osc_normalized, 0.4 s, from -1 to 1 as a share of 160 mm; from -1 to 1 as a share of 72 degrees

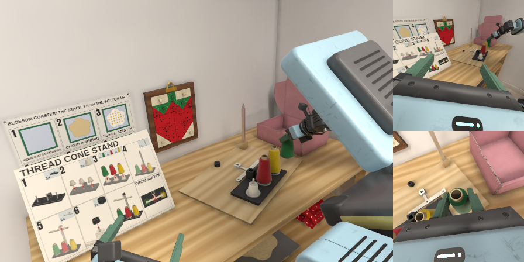R 651 -299 138, 76 -10 -64, -14 -99 0, 42. L 406 425 266, 72 -69 -7, -68 -68 -27, 110. Base. Camera 25 543 633, 77 -49 -40, -56 -82 -8

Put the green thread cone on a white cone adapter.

[-0.380, 0.292, 0.315, 0.000, -0.003, 0.153, 0.41, 0.000, 0.000, 0.000, 0.000, 0.000, 0.000, -1.00, 0.000, 0.000, 0.000]
